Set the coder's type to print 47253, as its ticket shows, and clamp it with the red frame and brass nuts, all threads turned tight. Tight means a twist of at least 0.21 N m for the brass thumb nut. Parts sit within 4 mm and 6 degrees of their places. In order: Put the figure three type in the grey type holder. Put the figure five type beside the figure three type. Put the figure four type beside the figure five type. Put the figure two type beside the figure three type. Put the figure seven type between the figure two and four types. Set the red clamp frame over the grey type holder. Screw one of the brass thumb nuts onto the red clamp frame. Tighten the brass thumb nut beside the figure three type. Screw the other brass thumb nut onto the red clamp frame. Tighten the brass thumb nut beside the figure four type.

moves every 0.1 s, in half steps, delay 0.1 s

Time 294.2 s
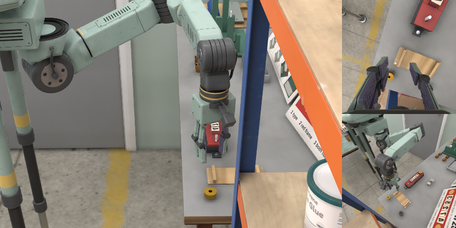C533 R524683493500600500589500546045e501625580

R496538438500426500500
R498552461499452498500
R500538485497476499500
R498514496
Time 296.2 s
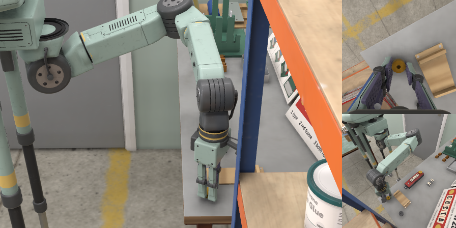C533 R523697478500600500546499589028e506628566

R500500500500500500490
hold
hold
hold
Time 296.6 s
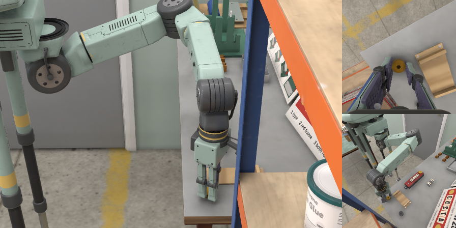C533 R523697478500600500546499589027e506628566

hold
R500478500
R499454503500496500500
R501434517500474500500e490482517
R506426537500450500500e487488534
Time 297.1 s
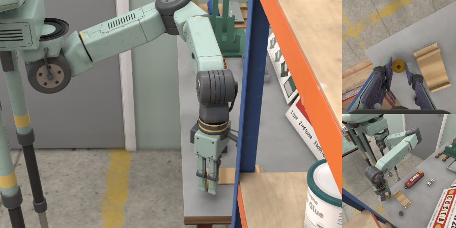C533 R523690479501600500543499590027e505626567

R509444555498428501500e483490549
R509470564500414500500e483502556
R509488568501408502500e480498557
R509496570501406502500e475494557
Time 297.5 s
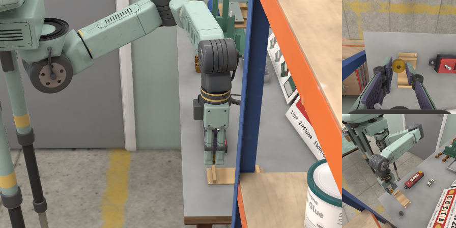C533 R525680491501600500488501599027e501624576

R509498568500406500500e479508555
R509500568500406500500e474506555
R510502568501410502500e467486548
R510500566503410501500e470496546
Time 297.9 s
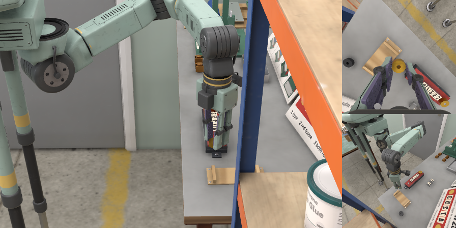C533 R527680506500600499426501568027e496625589

R509502568502406499500e472510550
R510508566500410500500e468502547
R507518556500424500500e471496537
R504526540500446500500
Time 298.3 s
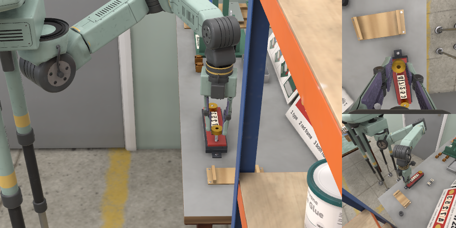C533 R529681520500600500400500506027e489624600

R503520523500470500500
hold
hold
hold
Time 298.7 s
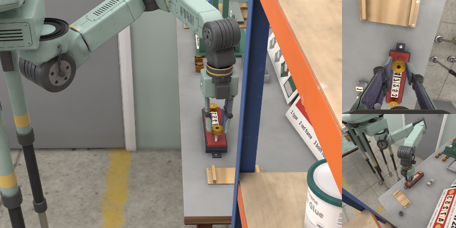C533 R530684524500600500401500487027e486624604

R499504498
R497508499
R497510499
R499514498
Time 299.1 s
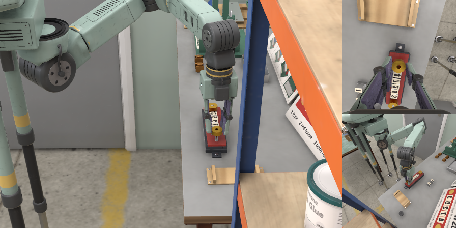C533 R529685524500600500401500487027e486625604

R500516500
R500516500
R500510500
hold
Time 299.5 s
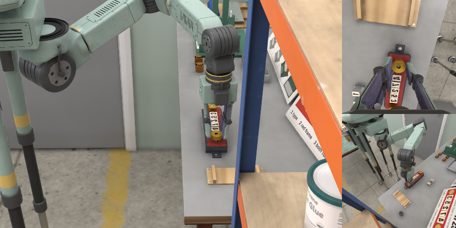C533 R529689524500600500401500487027e487626604

hold
R500502500500550500500
R500502500500598500500
R500502500501618502500
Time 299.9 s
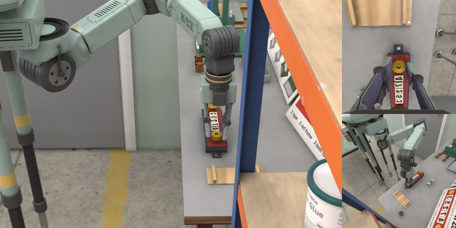C533 R529689524500600500401500512027e487627604

R500502500501622502500e512540503
R500502500500618500500
R502502499498620501500
R502502499501620502500
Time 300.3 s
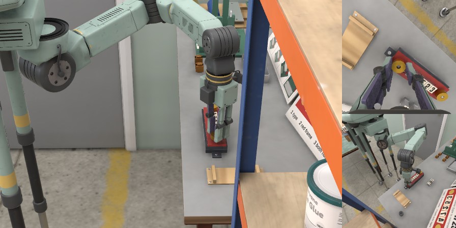C533 R530689524500600500447500585027e489634605

R502502499500620500500
R502502499500620500500
R502502499500618500500e508532499
R501502497498620501500e502508499
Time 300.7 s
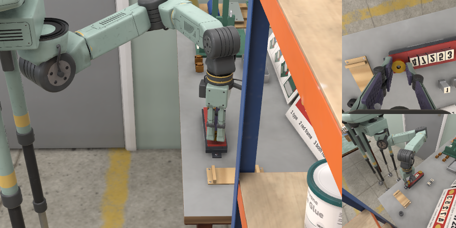C533 R530689524500600501533499594027e491640604

R499502498500620500500e498494501
R499502498500618500500
R499502498499618503500
R499502498499620503500e498492501
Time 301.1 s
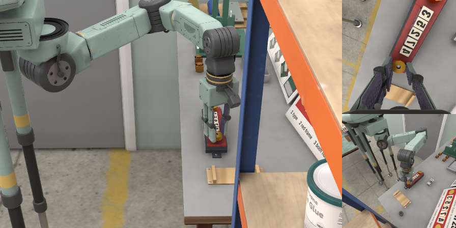C533 R530689524500600500594499533027e491641604

R499502498500618500500
R499502498500620500500
R499502498501618502500e504512498
R499502498501620502500e499490498
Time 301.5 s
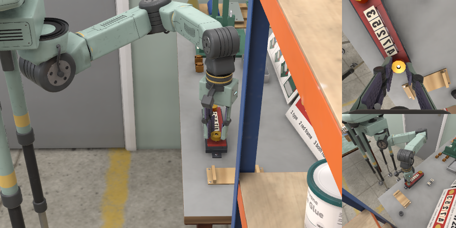C533 R530689524501600500585500447027e491642604

R500502500501618502500
R500502500501618502500
R500502500501618502500e500496500
R500502500500618500500e497484499
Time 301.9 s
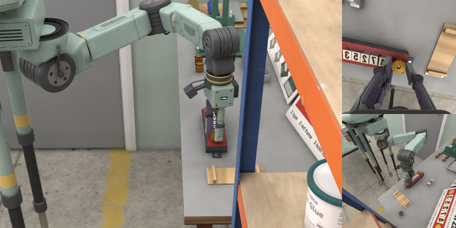C533 R530689524500600500522500402027e491643604

R498502501500620500500
R500502500500616500500
R500502500500612500500
R500502500500570500500
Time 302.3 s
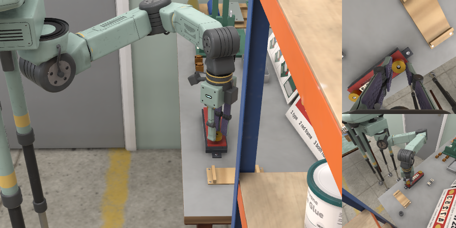C533 R529689524500600500431500428027e491643605

R500502500500526500500
hold
hold
R500502500500500500510
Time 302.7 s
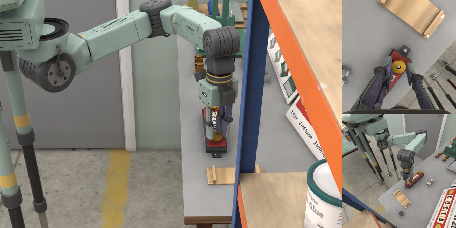C533 R529689524500600500417500445027e492645604

R500502500500500500508
hold
hold
R500500500500490500500
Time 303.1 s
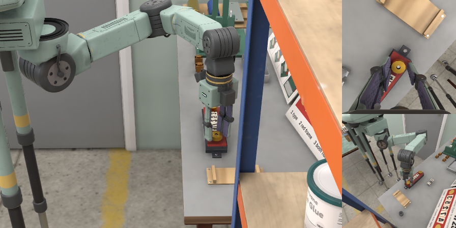C533 R529689524500600500417500445035e492645604

R500498500500450500500
R500498500500406500500
R502498499500388500500
R502498499500382500500
